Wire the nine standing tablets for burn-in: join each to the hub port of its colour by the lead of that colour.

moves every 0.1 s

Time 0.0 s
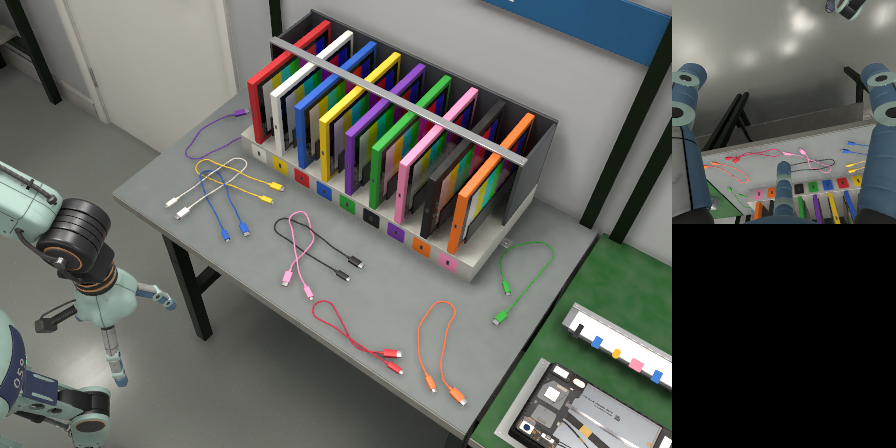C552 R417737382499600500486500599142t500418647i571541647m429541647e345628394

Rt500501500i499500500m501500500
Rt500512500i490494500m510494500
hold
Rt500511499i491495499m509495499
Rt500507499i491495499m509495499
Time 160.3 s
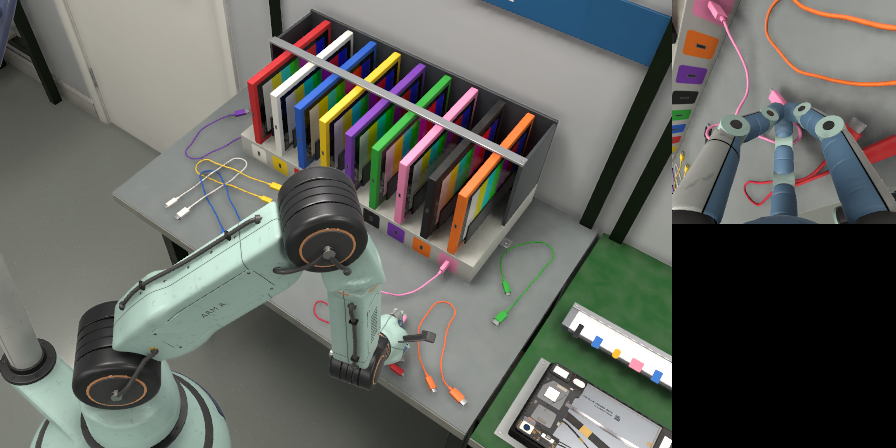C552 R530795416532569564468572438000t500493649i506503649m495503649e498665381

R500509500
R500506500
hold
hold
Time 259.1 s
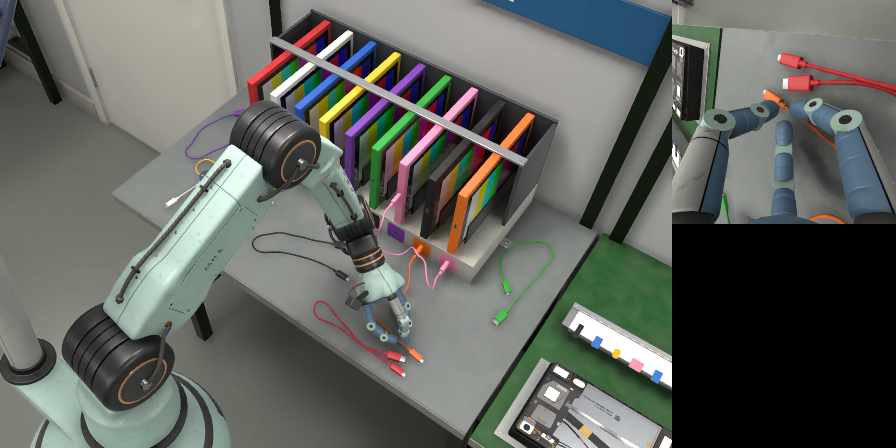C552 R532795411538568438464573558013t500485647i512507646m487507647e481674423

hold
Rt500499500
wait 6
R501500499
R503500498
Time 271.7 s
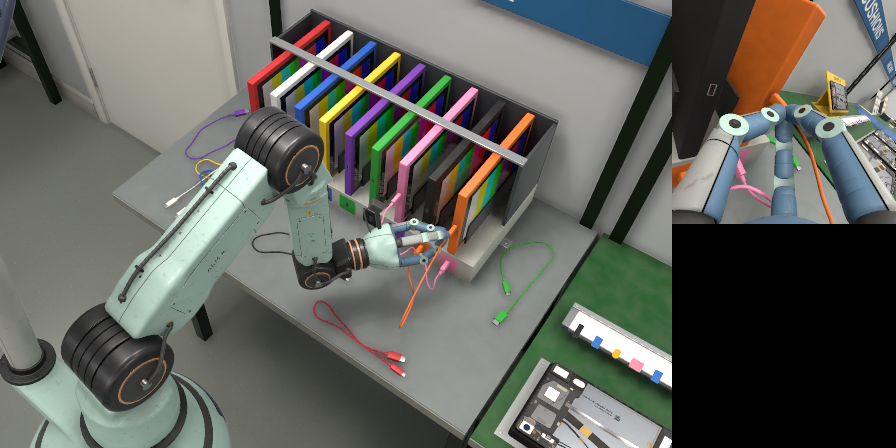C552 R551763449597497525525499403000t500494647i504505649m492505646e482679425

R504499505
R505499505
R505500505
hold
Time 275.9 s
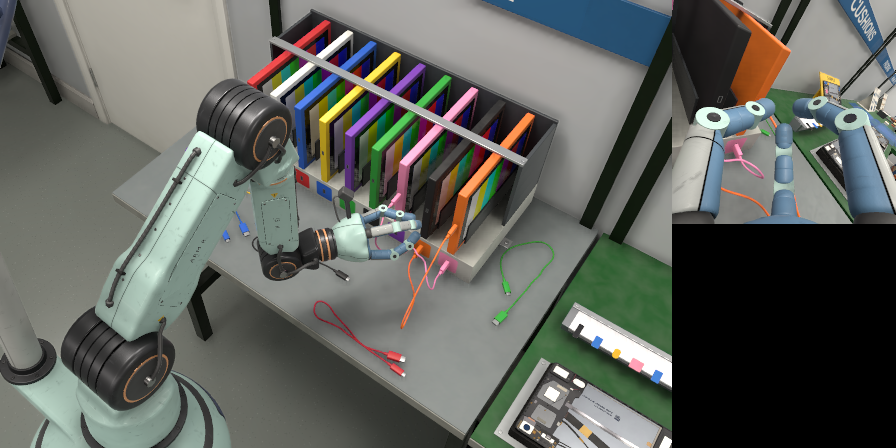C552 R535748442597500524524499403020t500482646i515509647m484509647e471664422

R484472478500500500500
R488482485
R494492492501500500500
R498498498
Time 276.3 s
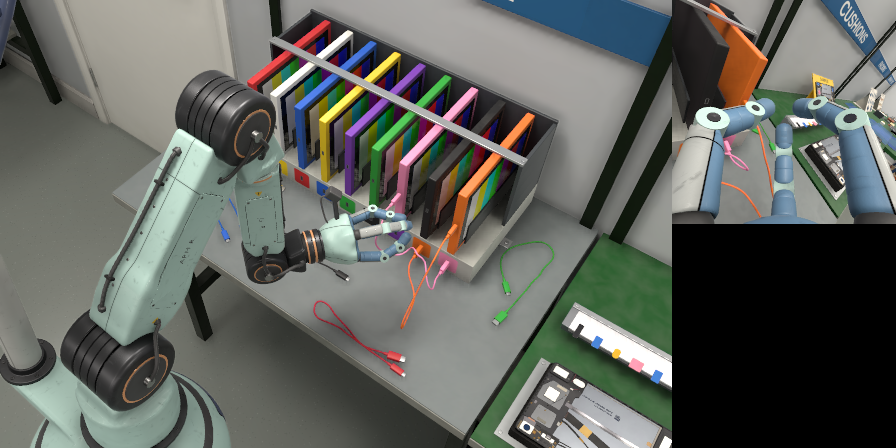C552 R531742437597500525525500403020t500482646i515509647m484509647e466655416

R500500500
hold
hold
B501503500
B503509500
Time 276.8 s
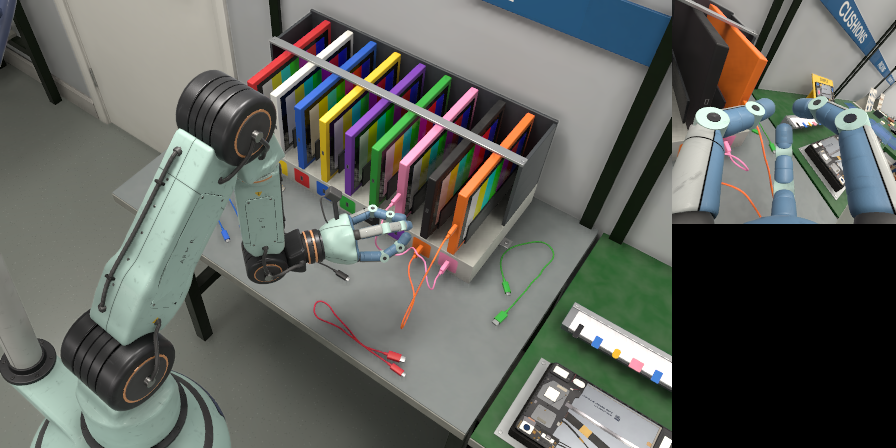C552 R531742437597500525525500403020t500482646i515509647m484509647e466655417

B504516500
B506522500
B507527500
B508531500
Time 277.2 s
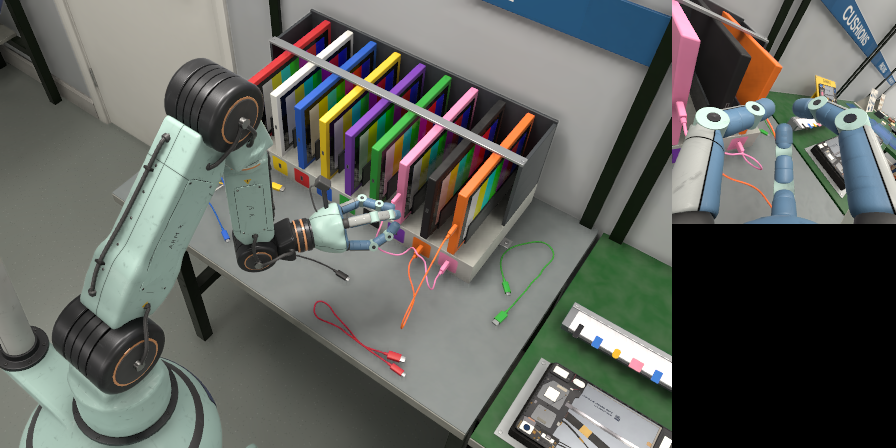C552 R525742444597500525525500403020t500482646i515509647m484509647e461655424

B509534500
B510535500
B509534500
B509532500
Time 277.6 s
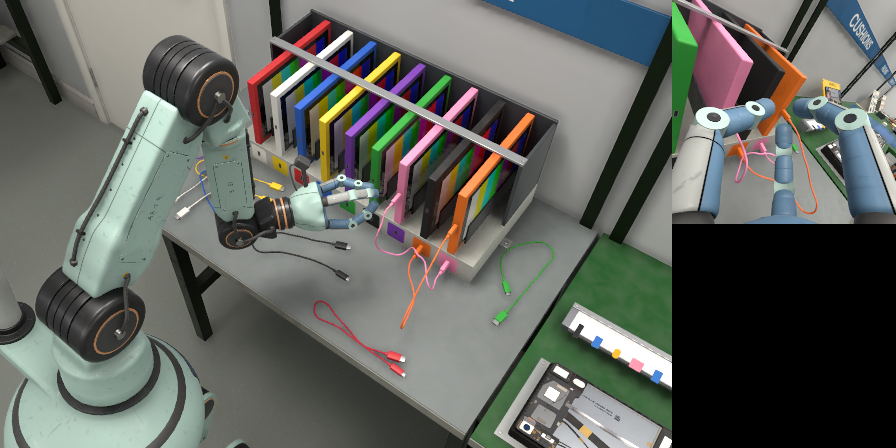C552 R516742457597500525525500403020t500482646i515509647m484509647e451655436

B508530500
B507526500
B506521501
B504515501
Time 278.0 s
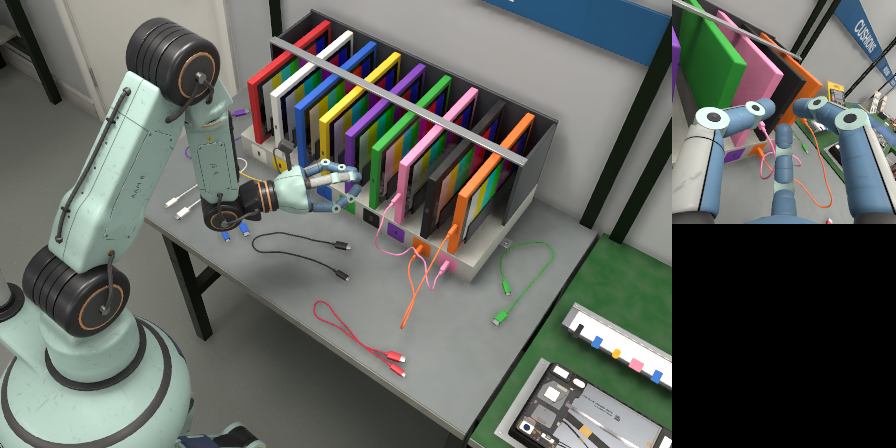C552 R508742467597500525525500403020t500482646i515509647m484509647e444655446

B502509500
hold
hold
hold
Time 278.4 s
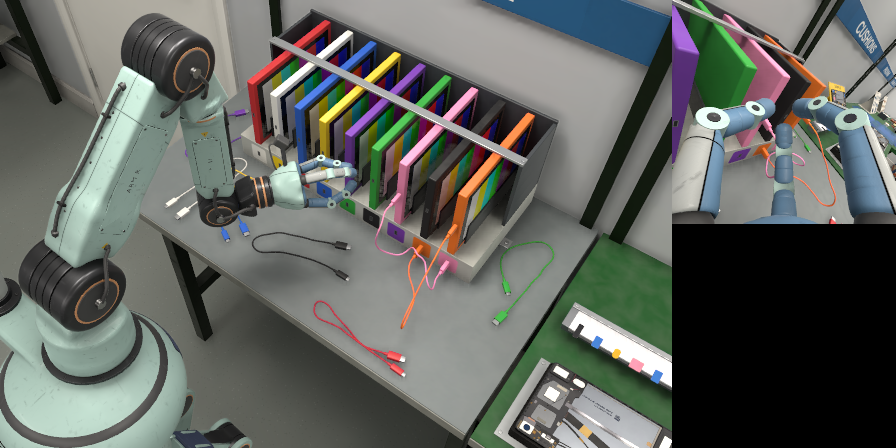C552 R507742468597500525525500403020t500482646i515509647m484509647e443655448

hold
hold
R493503507502501502500t500503500i497498500m503498500
R484507514505501504500t500503499i495497498m505497498
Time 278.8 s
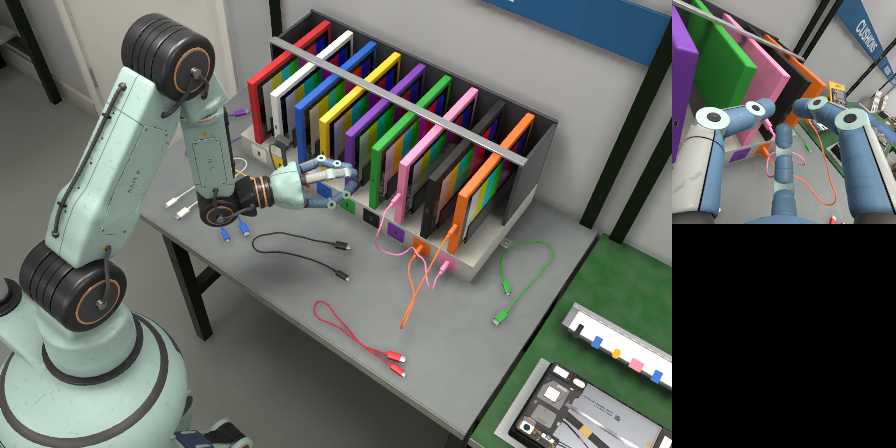C552 R506742469597501524524501403020t500482646i515509647m484509647e442655449

R474512524507501506500t500512495i485491492m516491492
R466516531510502508500t500504498i495497497m506497497
R462517534511503510500t500509496i489494494m511494493
R460517534512503510500t500498502i502501502m499501502
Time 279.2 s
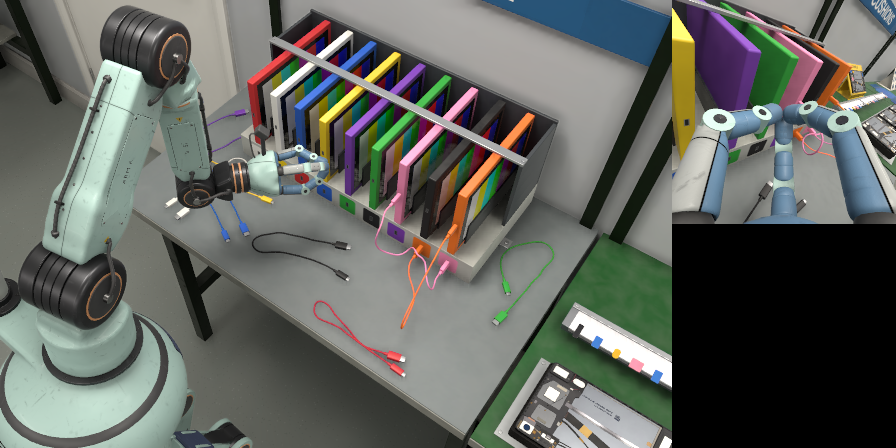C552 R493749481597509522520517403001t500490643i507503642m493503643e431657457

R460517533512503510500t500504499i494497497m506497497
R461516532511503510500t500495503i506504504m494504504
R461515532511504510500
R460515531511504509500
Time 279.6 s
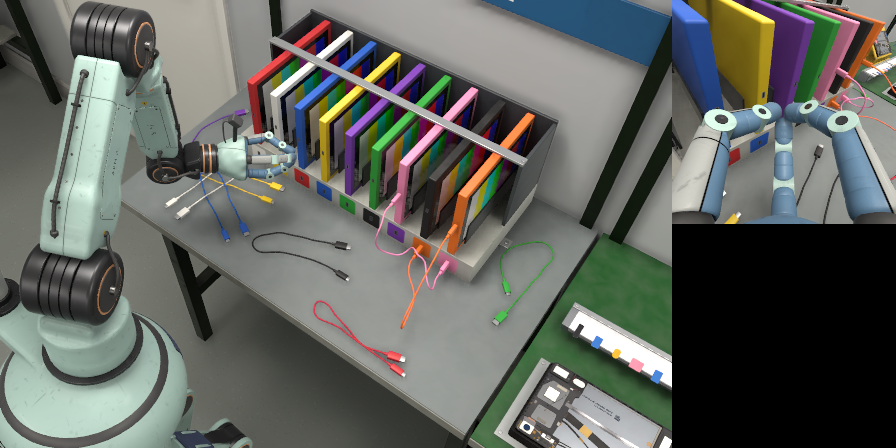C552 R475756495596519519511536407007t500487646i510505645m490505645e417659464

R459515530511504509500
R458515531512504510500
R459515531512504511500
R460515532512504511500
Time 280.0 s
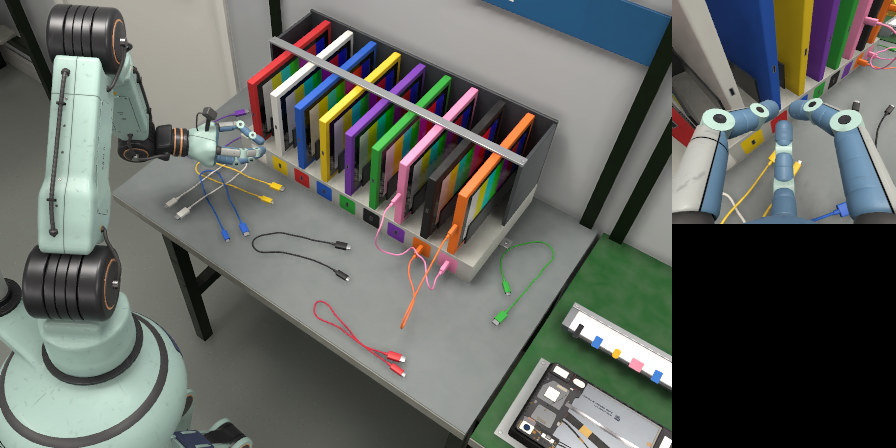C552 R457763508594530517499552415012t500486646i512507647m488507647e405663469

R462515533512504511500
R464515535513505512500
R468515538513505512500
R472515540513505512500
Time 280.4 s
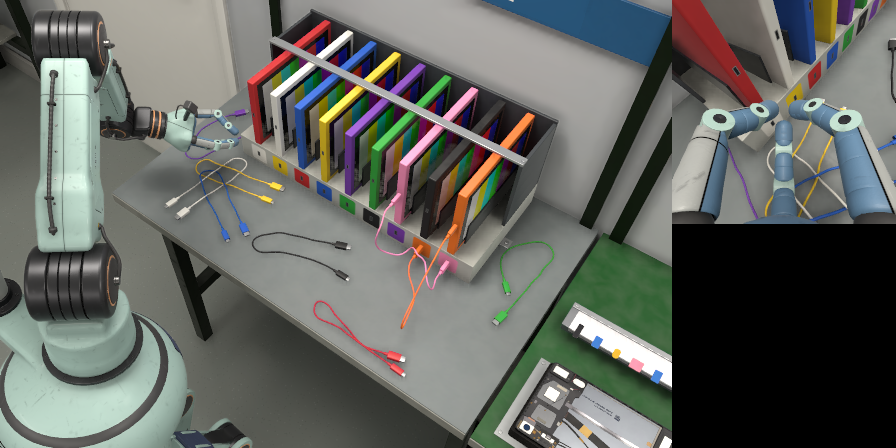C552 R441770523589542516482566427012t500486647i512507647m488507647e397668473

R477515541513505512500
R481514542513505512500
R485514544514505512500
R489514545514505512500
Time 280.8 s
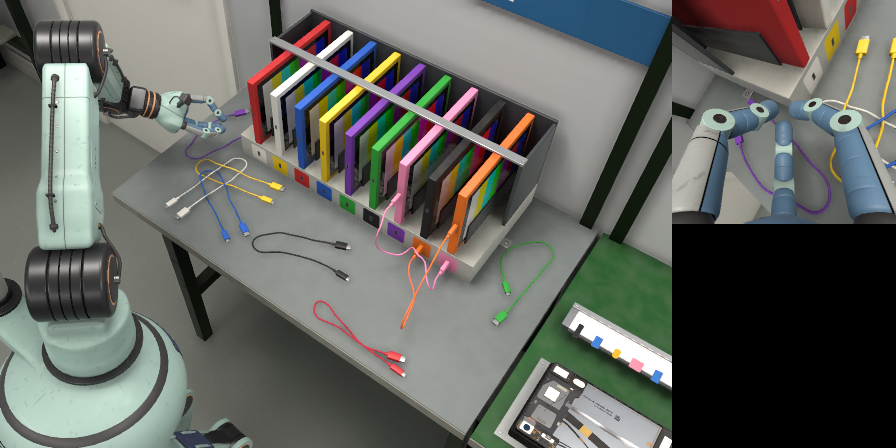C552 R432777542582554518464574443012t500486647i512507647m488507647e394676477

R494514545513505512500
R496514546514505513500
R497514545514505512500
R498513542513504511500
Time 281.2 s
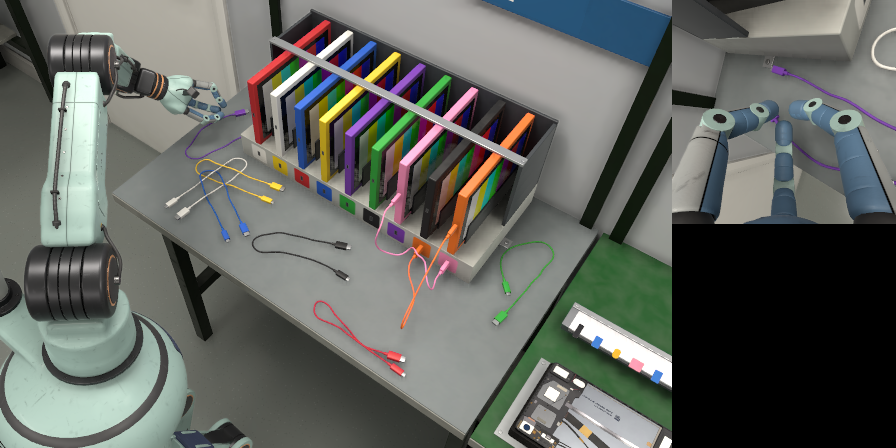C552 R429783562573564523446575462012t500486647i512507647m488507647e395687482

R499510534511503509500
R499508524508502507500
R500514512
R502521504502499501500
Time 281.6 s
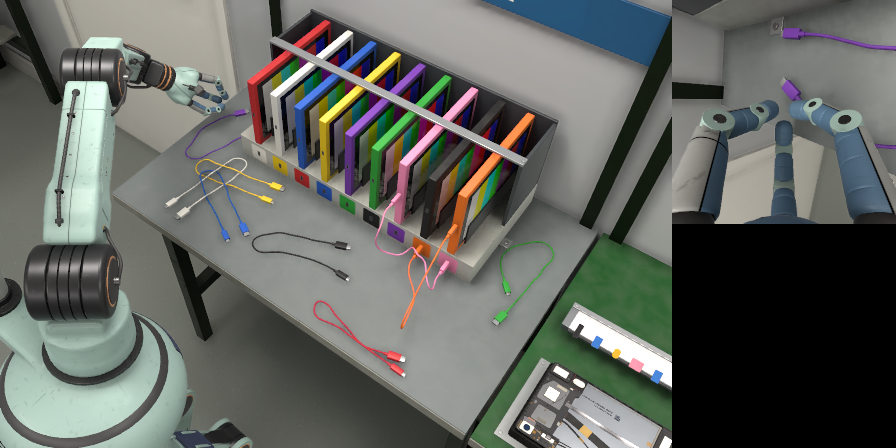C552 R428789573568568527437573473012t500486647i512507647m488507647e396696485

R502520501
R502514500
R501506500500500500500
hold
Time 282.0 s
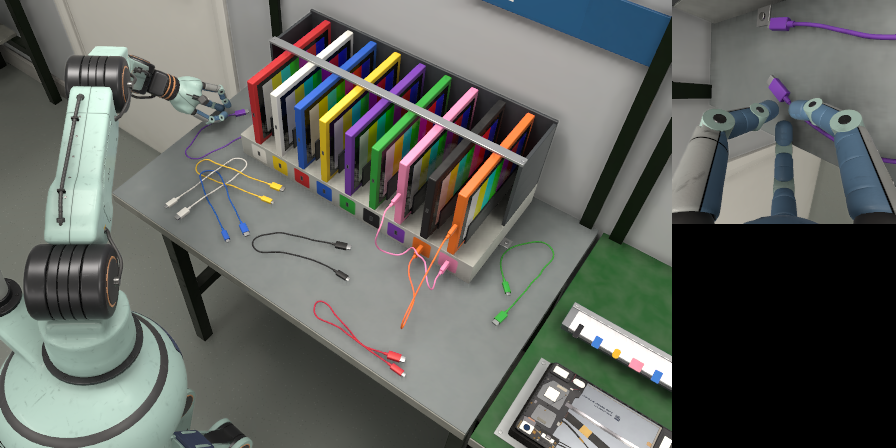C552 R429795573567568528437573473012t500486647i512507647m488507647e396700486

hold
hold
R501500500500501500500
R503501501500502500500
R505501501500502500500
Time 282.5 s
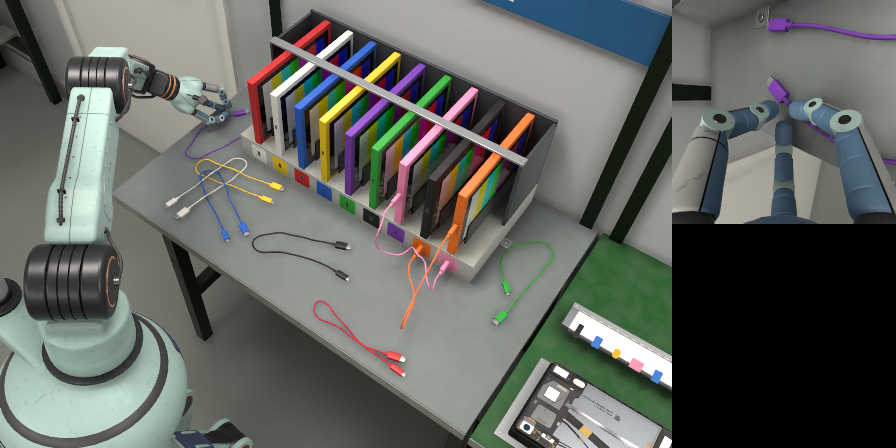C552 R429795573568568527437573474012t500486647i512507647m488507647e396701487

R506500502500502500500
R506500502500502500500
R505501502500502500500
R505502501
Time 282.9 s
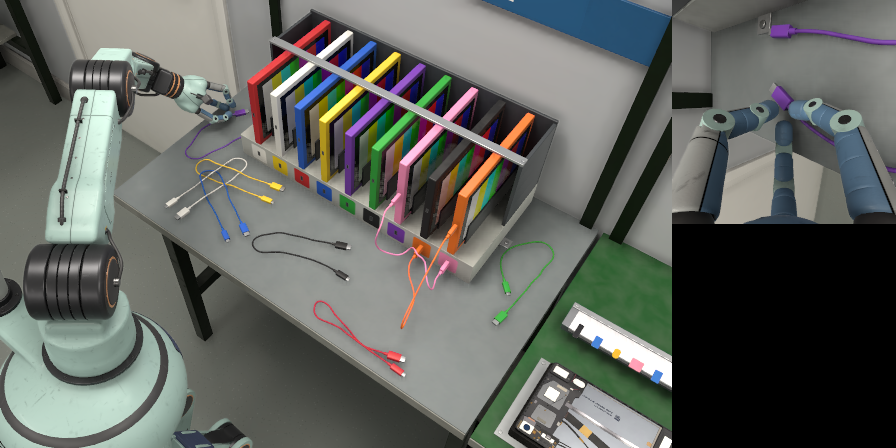C552 R432795574568568525436573476012t500486647i512507647m488507647e397703487

R505502502
R505502502
R504503501
R503503501
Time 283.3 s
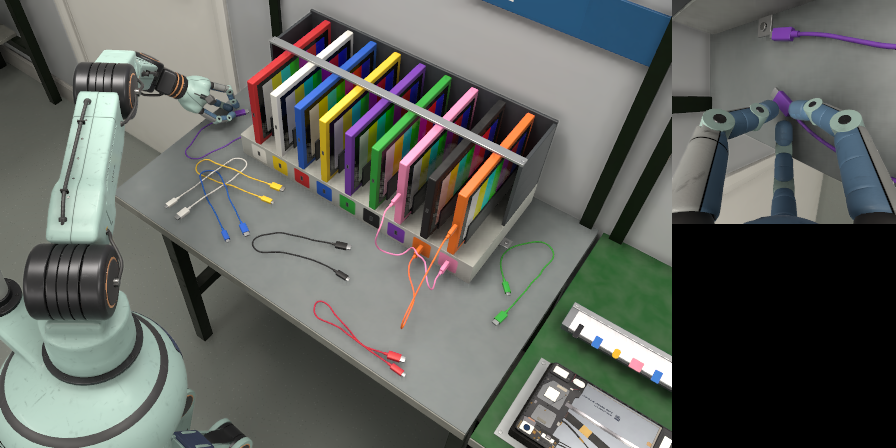C552 R434796575569568525436573476012t500486647i512507647m488507647e398705487

R502503501
R501503500
R500503500
R500503500
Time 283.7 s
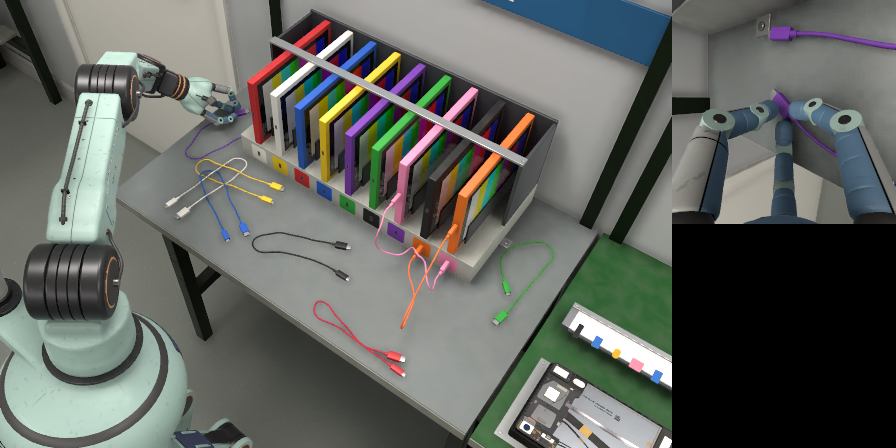C552 R434797575569568525436573476012t500486647i512507647m488507647e398706488

R500503500
R500503500
hold
R500503500
